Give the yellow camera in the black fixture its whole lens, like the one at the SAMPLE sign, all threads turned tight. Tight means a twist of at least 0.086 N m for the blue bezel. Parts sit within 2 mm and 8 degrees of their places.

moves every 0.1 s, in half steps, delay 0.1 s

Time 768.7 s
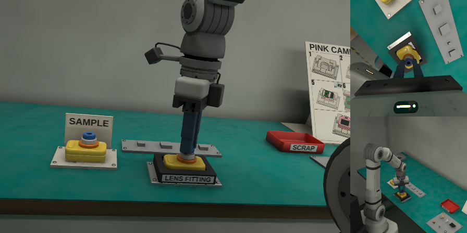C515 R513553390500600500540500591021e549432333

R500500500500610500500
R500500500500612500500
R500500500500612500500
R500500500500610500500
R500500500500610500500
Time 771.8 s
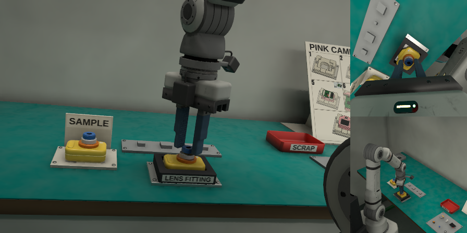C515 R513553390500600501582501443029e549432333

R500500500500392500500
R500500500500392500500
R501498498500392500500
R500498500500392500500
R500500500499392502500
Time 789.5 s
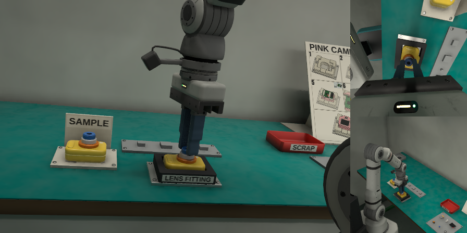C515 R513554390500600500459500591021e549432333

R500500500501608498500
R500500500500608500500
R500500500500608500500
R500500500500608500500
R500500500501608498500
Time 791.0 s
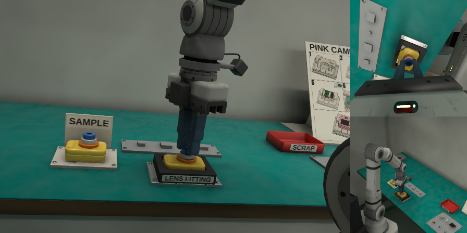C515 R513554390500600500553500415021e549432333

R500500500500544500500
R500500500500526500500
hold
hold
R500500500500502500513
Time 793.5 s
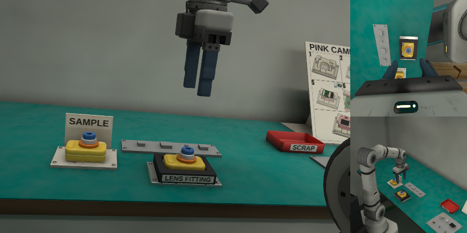C515 R513527390500600500529500404060e558430319

hold
hold
hold
hold
hold
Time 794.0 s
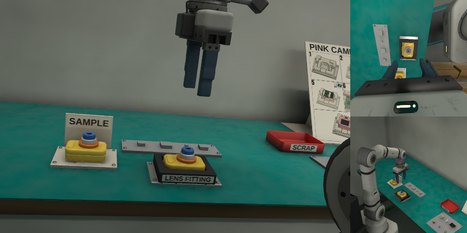C515 R513527390500600500529500404060e558430319

done
